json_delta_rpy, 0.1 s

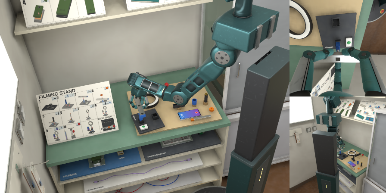R 551 77 157, 0 1 -100, -50 87 1, 31, tips 0 -22 150, 18 10 150, -25 14 152. Base. Camera -513 991 1375, 58 -51 -64, -71 -70 -7

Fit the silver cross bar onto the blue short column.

{"arm": {"position": {"x": -0.3, "y": 0.4, "z": -2.4}, "rotation": {"roll": -0.2, "pitch": 0.0, "yaw": 0.7}, "grip": 0.11}}
